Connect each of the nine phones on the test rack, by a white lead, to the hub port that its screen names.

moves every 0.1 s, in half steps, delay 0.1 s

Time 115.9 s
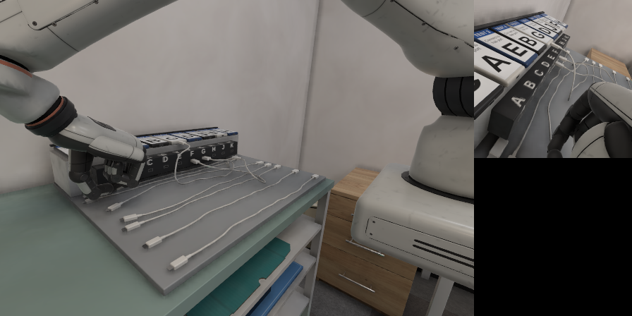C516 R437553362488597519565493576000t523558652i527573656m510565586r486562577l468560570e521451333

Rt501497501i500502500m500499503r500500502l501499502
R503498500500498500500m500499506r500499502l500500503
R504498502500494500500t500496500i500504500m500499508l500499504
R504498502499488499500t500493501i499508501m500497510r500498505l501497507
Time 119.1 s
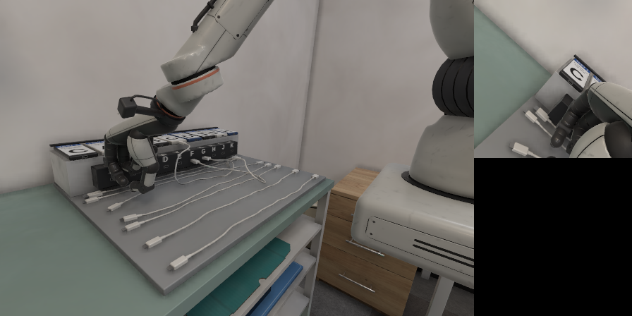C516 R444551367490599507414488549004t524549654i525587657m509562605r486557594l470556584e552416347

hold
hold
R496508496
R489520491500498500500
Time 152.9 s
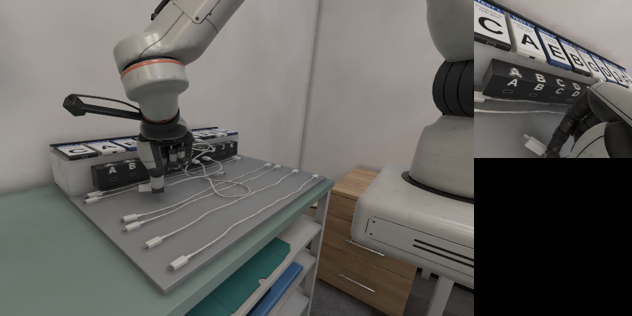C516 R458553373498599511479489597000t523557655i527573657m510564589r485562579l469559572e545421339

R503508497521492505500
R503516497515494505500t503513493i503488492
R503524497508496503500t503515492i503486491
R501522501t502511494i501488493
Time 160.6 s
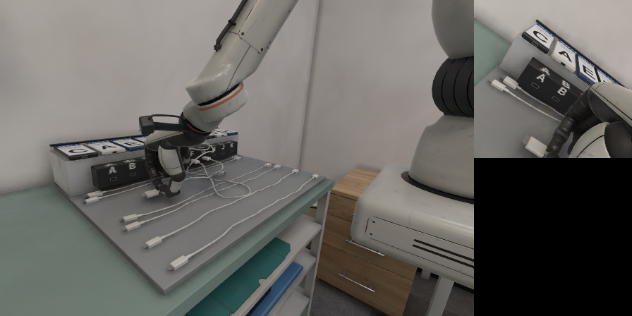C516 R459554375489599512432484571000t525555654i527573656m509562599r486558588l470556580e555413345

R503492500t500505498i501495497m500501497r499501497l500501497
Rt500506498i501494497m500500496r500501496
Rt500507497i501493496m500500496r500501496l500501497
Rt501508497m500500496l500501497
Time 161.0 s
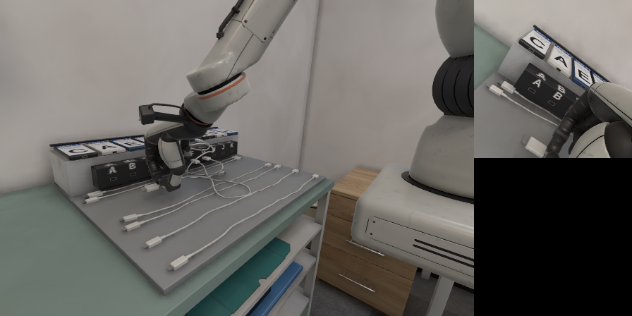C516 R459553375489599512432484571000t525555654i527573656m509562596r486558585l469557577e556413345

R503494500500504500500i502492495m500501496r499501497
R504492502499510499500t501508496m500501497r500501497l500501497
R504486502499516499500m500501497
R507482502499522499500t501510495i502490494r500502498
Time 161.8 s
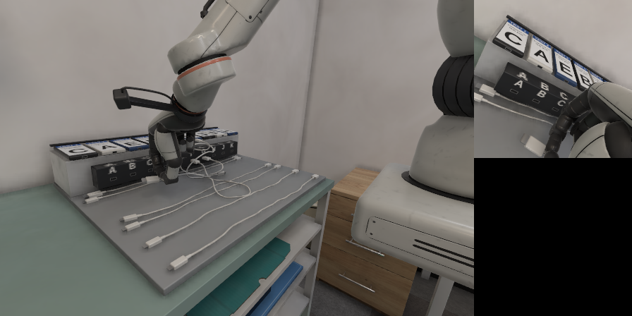C516 R462547376495599511454488588000t525556654i528573656m509564589r486561580l469559573e556413343

R524496508496536496500t502513493i503487492r500499502l501499502
R527498511495534494500t502514493i503486492m500500502
R529498511495536494500i503486491
R529498511496536496500t502515492i503485491
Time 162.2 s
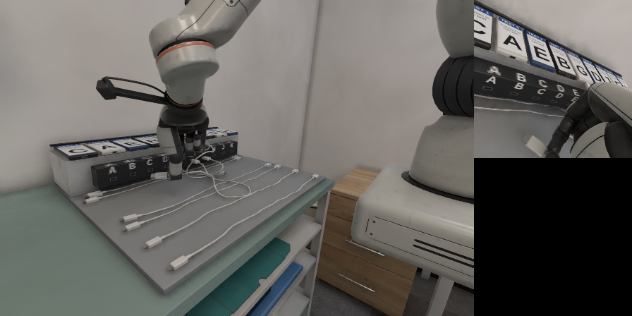C516 R468547377500600508479492597000t525556655i527573657m509563591r486560582l469558575e554414343

R529498511496536496500i503485490r500500499
R527498511494536497500t502516491i503484490l500501499
R527500511494536497500t502517491i503484489m500500499r500501499
R527500511496534498500i503483489r500501499
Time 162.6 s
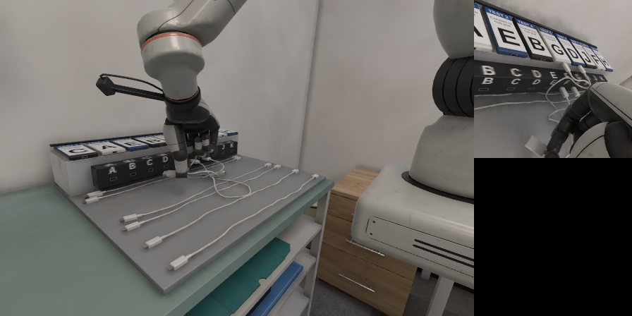C516 R473547379504600503506497600000t525556655i527572657m509563592r486560582l469558574e552416344

R522500512496534498500t502518490m500500498
R514500515494536500500t503519490i504482488r500500499l501500499
R504502519493536498500t503519489
R494504520493536498500r499501498
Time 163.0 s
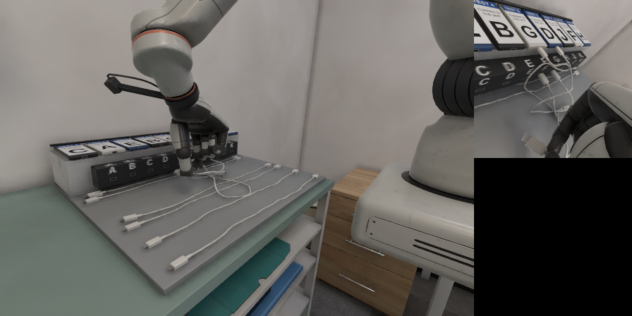C516 R477547381504600499529500596000t525556655i527572657m509563590r486561581l469559574e550417345

R487506521494536500500m500501499
R484506521496534501500l500501499
R484506524496534501500
R484506524494532503500
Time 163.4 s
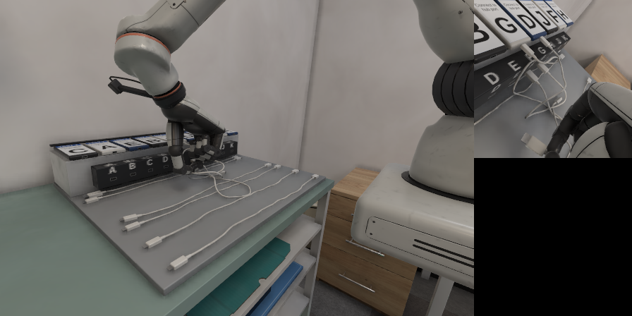C516 R474549385503600493557504582000t525556655i527572657m509564589r485561580l469559572e541425351

R481508526496526501500
R478510529497520503500
R476510530499512501500
R479508530499506501500
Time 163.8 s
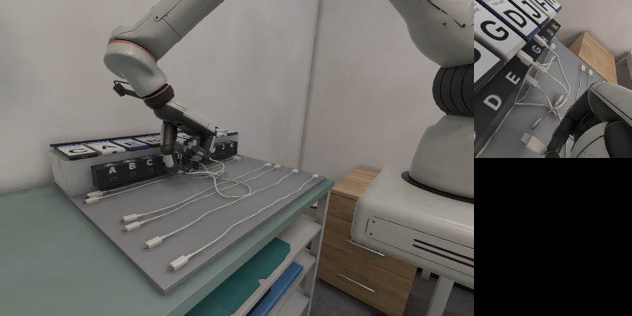C516 R469551391500600490571507570000t524556655i527572657m509564589r485561579l469560572e535431356

R484506524
R492504515
R498500507t503518490i504483489
Rt502514493i503487492m500500499r500501499
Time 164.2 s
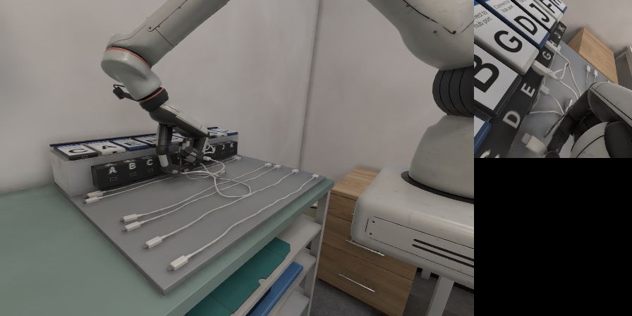C516 R466552395500599489572507569000t524556655i527572657m509564589r485561579l469560572e533434358

Rt501509496i502491495m500500498l500500499
Rm500500499
Rl501500500
R501498501498498504500m500500501
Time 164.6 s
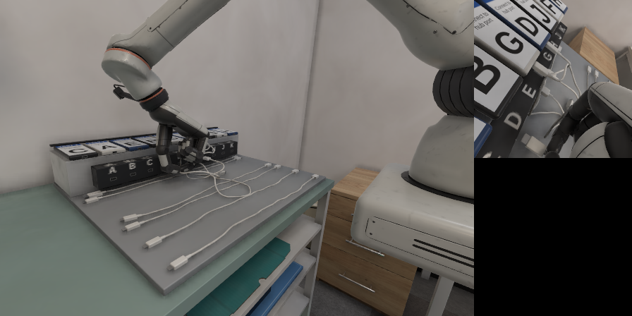C516 R465552396500599490572507569000t525556655i527572657m509564588r485562579l468560571e533434358

R503498503497496508500
R506498503494492514500t501511494i502490493r500499500
R504498502491490520500
R503496503489488521500t501512493i501488492
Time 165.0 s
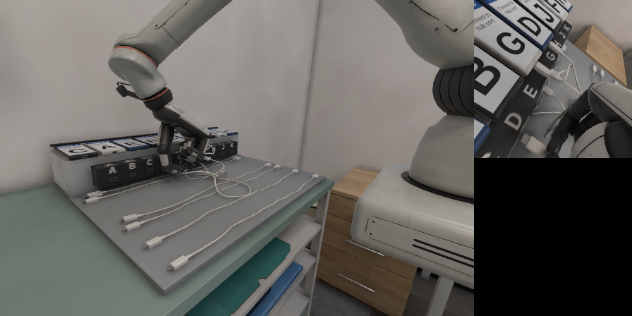C516 R465553396493599486568515572000t526556655i529573657m509564589r486562579l469560571e538429358

R503496506488488519500t500514492i500486491
R504496504490492515500t500516491i499485490
R503496503493496510500l501499501
R503498503497498506500m500499501r500500501
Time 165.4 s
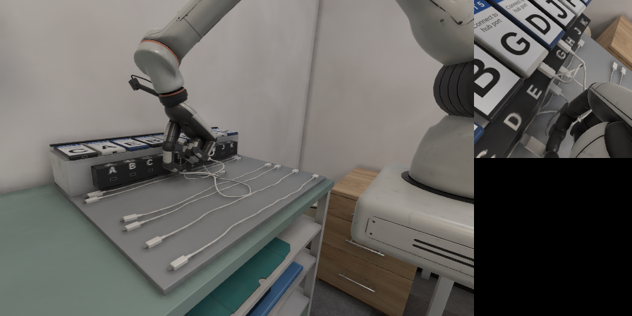C516 R464552396482596478560529575000t525556655i527572657m509564589r486561579l469560572e544424360

Rt502515492i503486491
Rt501510495i501490494m499500500r500501500l500501500
Ri502491494m500501499
hold
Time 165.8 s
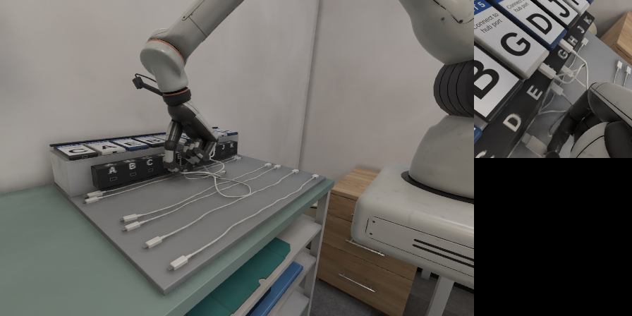C516 R464552397480595477559530575000t524556655i527572657m509564589r486562580l469559572e544423360

R501498501t502509495
R498498504
R496500507
R494500508
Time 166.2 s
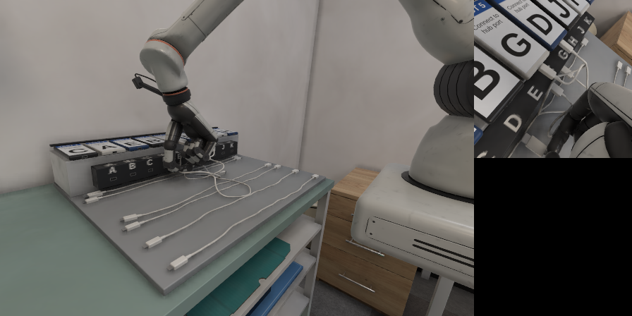C516 R464552397480595477559530575000t524556655i527572657m509565588r486562580l468560572e543424360

R494498508
R494496505
R496496504500498497500
R497496506500498494500
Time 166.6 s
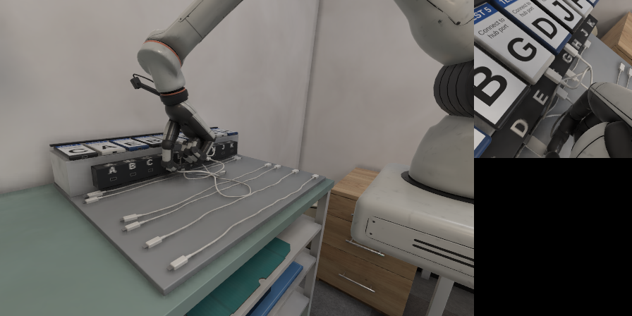C516 R462552399481595477559530575000t524556655i527572657m509565588r486562580l468560572e542425361

R496496507502500496500t502511495i502490494
R491496508501500499500t502512494i503488493m500499501
R490496510501498499500t502514492i503486491
R488498511t503516491i504484490
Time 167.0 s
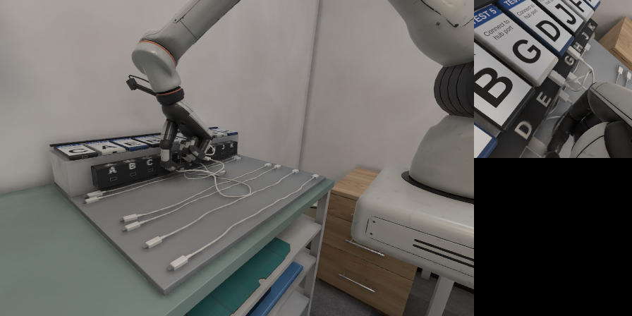C516 R461552399484596477560528575000t524556655i527573657m509564589r486562580l468560572e540427361

R487496512t503518490i504483488
R485494514t503520489i504481487
hold
hold
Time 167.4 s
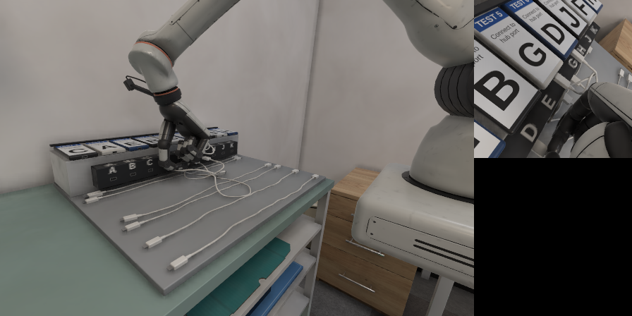C516 R460552400485596477560527576000t524556655i527573657m509564589r486562580l468560572e539429362

R496496507
R498496504r500499500
Rt503514492i503488491m500500503r500499502l501498503
R498496504t501502497i500501496m500500506r500495505l501499505
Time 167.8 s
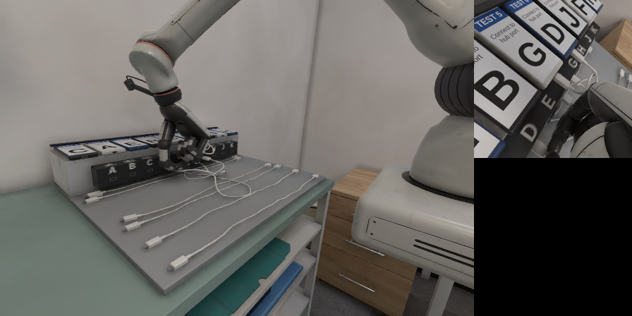C516 R460552400485596478559527576000t524556655i527573657m509564589r486561580l468560572e539428362

Rt501493500i499511499m500497511r500498509l501497510
Rt501492501i499512500m499499512r500498506l501498506
Rt500491501i498512502r500499504
Rt500495500i499506501m499501505r500500503l500500502
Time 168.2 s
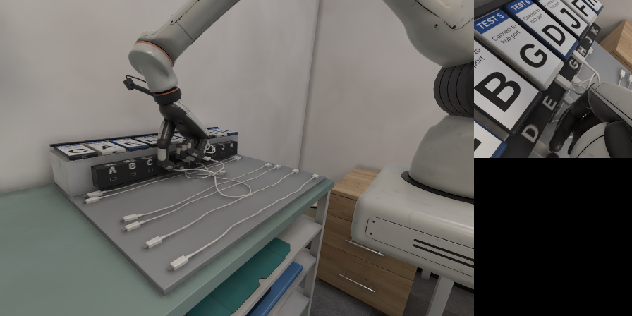C516 R460552401485596478559527576001t524550655i526583656m509561602r486558588l469556581e539428362

Rt500498499m500500503r500500503
Rt501501500r500500503l500500502
Rt500501500r500500503l501500502
R503496500i500499499
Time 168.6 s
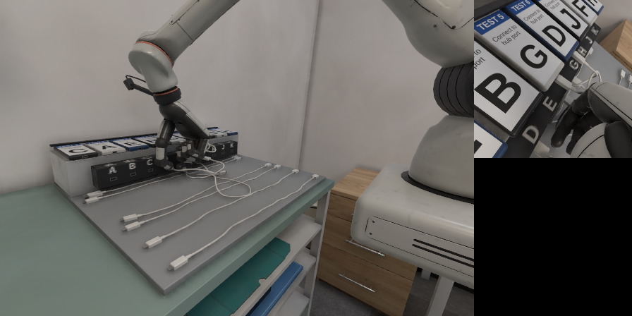C516 R460552401484596478559527576005t525548655i525587657m509562606r486557592l469556583e539428362

R504494499t500501500r500500502l501499501
R504490499i500498500
R506484497i500498500
R507478496
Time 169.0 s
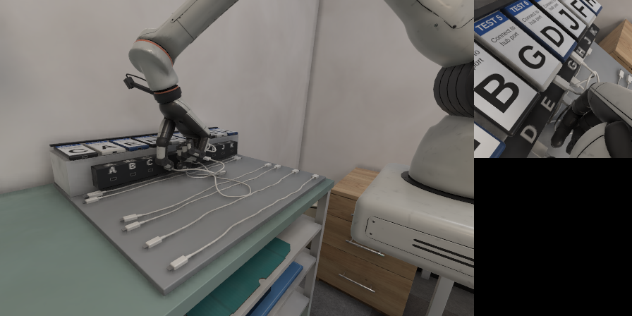C516 R460550400484596478559527576004t524549655i525586657m509562606r486557594l470555584e540427361

R513470491
R519468485
R515478489
hold
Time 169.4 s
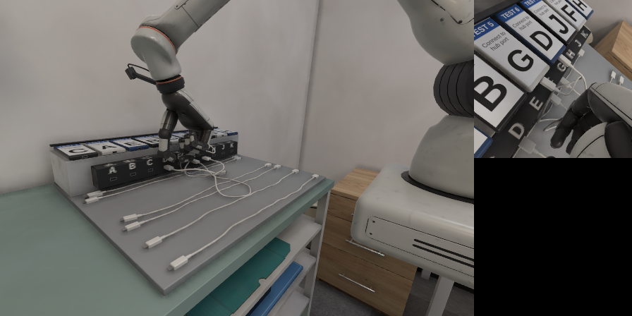C516 R463545398484596478559527576004t524549655i525585657m509562606r486557594l470555584e544423360

hold
hold
hold
R506496503 B500501500
R508496506 B500504500
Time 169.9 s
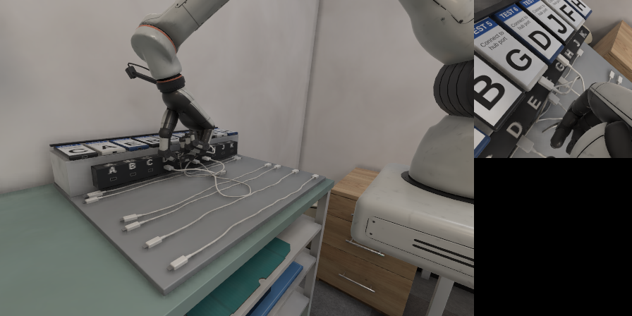C516 R463545398485596478559527576004t524549655i525585657m509562606r486557594l470555584e544423360

R511498512 B500508500
R514500515 B500510500
R515500513 B500510500
R514498512 B500508500
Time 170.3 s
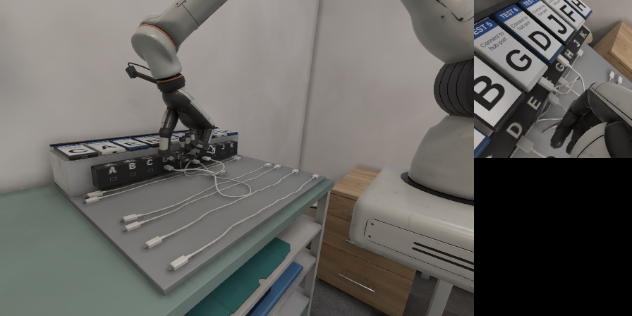C516 R463545398485596477559527576004t524549655i525585657m509562606r486557594l470555584e543422358

hold
hold
hold
hold
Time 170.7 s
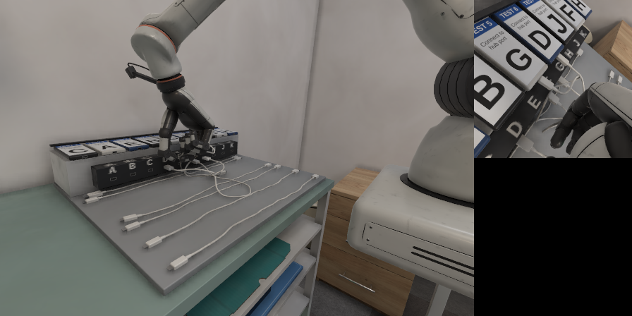C516 R463545398484596478559527576004t524549655i525585657m509562606r486557594l470555584e543422357

hold
R503490492504504502500t500496500i500503500
R505480479510508502500t500490500i499509500
R502474455516512499500t499485502i498514500
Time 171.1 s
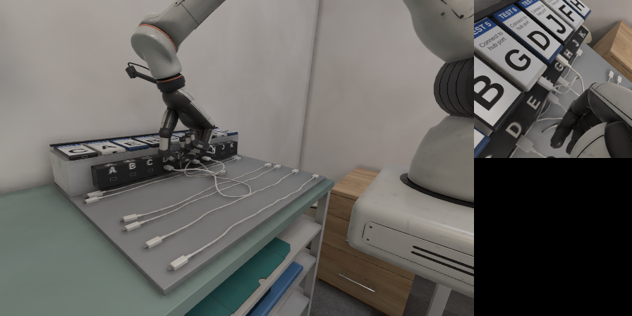C516 R463545398484596479560527575004t524548655i525586657m509562606r486557594l470555584e543422357

R495474433521518499500t498483506i497516506
R484480416524524499500t495485514i497517517
R475486409526526498500t498485519i498515520
R460486414526524495500t502485514i500511512
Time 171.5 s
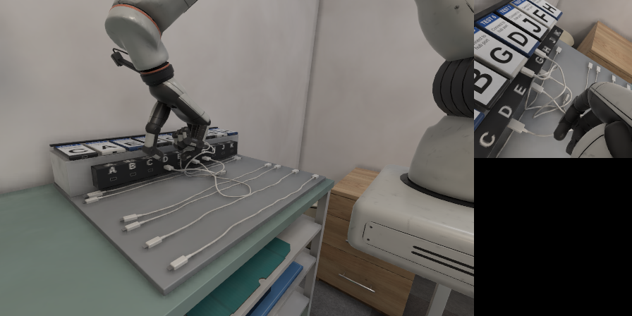C516 R460539383482598498572514568037t521527665i521609669m509562606r486557594l470555584e540422345

R449484425526524495500t502488507i500511505
R441484437523524495500t500494501
R439490450523522495500t501496501
R442504470520520495500t501497500i500501500
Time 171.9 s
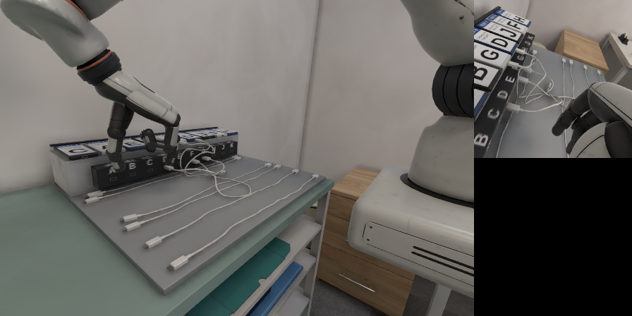C516 R451536370487598517582501557056t523514676i521621678m509562606r486557594l470555584e529433338

R445522488516516496500t499497501
R452530510510510499500t498499500
R458528523504504502500
R469520526
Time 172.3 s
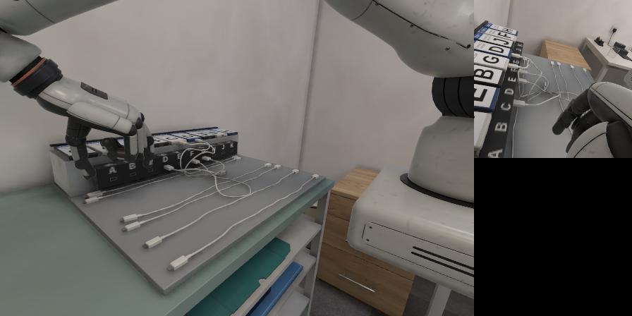C516 R438539368494595531589491545060t522511677i521622678m509562606r486557594l470555584e514460335

R481512518
R490504510501500501500
hold
hold
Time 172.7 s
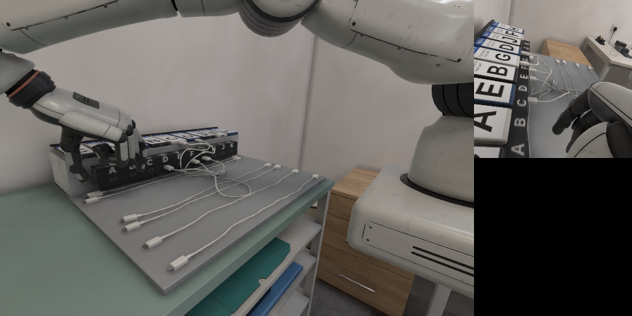C516 R434542371494595531589491545060t522511677i521622678m509562606r486557594l470555584e512467336

hold
R501508504
R500520508
R500532511
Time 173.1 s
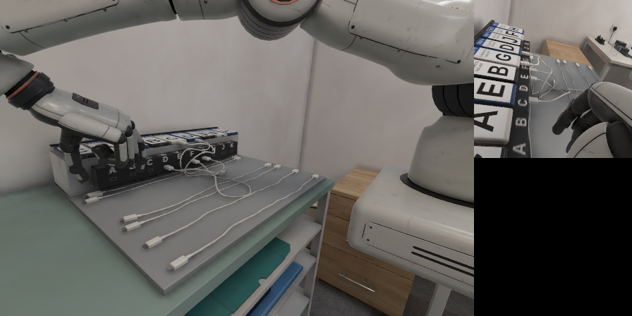C516 R433543372494595531589491545060t522511677i521622678m509562606r486557594l470555584e512468337

R498536510
R500534508
R501528507
R506518503
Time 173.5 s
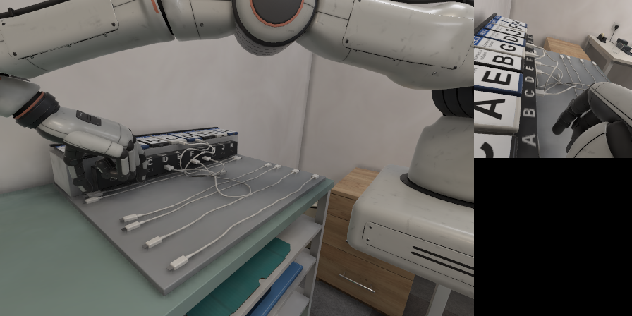C516 R433551374494595532589491545060t522511677i521622678m509562606r486557594l470555584e511473337

R511514500
R523514495
R534512490
R544510486t496502500
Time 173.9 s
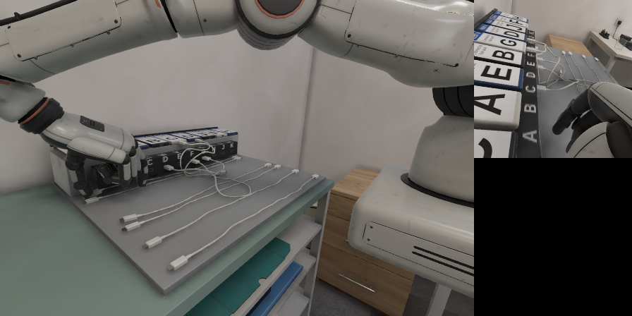C516 R434552373491595531589493545063t525508676i521622678m509562606r486557594l470555584e512465337

R549508485
R549502485t495504500
R551502485t493505500
R551502485t493506500
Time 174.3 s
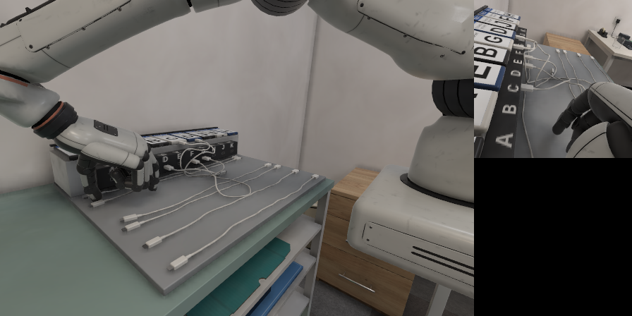C516 R443553370491595531589493545063t525507676i521622678m509562606r486557594l470555584e516454335

R549502485t492507500
R537498487
R527490491t493507500
R517476495t495505500
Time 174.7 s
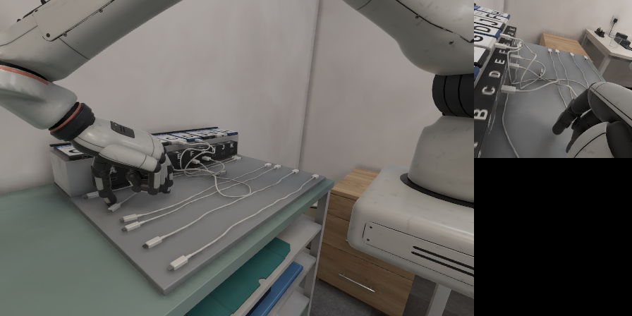C516 R450553367492595531589493545059t520512677i521622678m509562606r486557594l470555584e520447334

R510460496t500501500
R510458496t504497500
R510466496
R507482499t503497500
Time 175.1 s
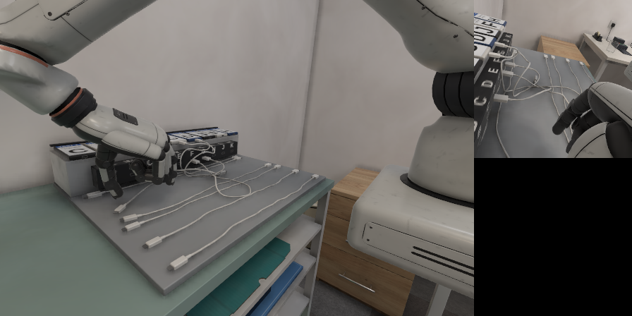C516 R453546366493595531589492545057t519513677i521622678m509562606r486557594l470555584e523443334

hold
R503498500t501499500
hold
R504496502t500503500i500497500
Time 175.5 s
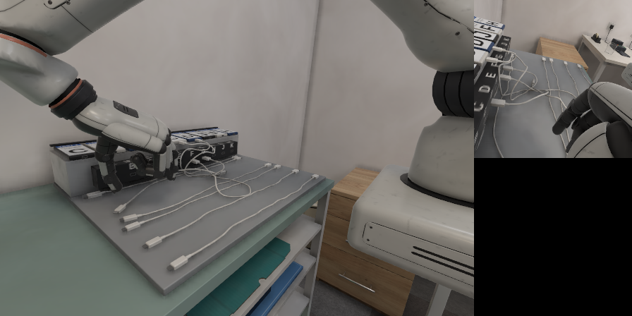C516 R453544366494595531589491545059t521511677i521622678m509562606r486557594l470555584e523443334

R514490503500498500500t500505500i500495500
R528482509500494500500t500505500i500495500
R550476524499492501500t500505500i500495500
R569474542497490500500t500504500i500495499
